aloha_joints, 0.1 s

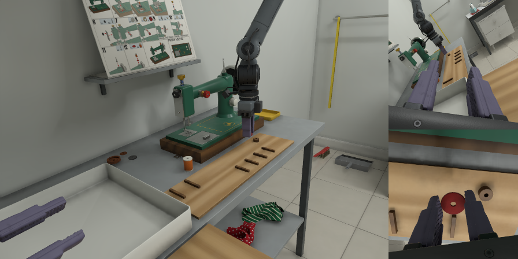R joints 53 45 -121 73 -28 -10 -78, 339 -379 66, 0 0 -100, 29 -96 0, 31. L joints 2 51 -85 50 61 93 -156, 153 328 225, 1 -100 0, -72 -1 -69, 38. Torso joints 690. Base. Camera -169 405 449, 66 -66 -36, -73 -68 -7
[0.035, 0.896, -1.478, 0.869, 1.070, 1.625, -2.727, 0.40, 0.918, 0.788, -2.106, 1.266, -0.488, -0.179, -1.353, 0.33, 0.690, 0.000, 0.000, 0.000]

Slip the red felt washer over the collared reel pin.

[0.036, 0.895, -1.478, 0.867, 1.069, 1.626, -2.727, 0.40, 1.029, 0.848, -2.128, 1.335, -0.557, -0.147, -1.408, 0.29, 0.690, 0.000, 0.000, 0.000]
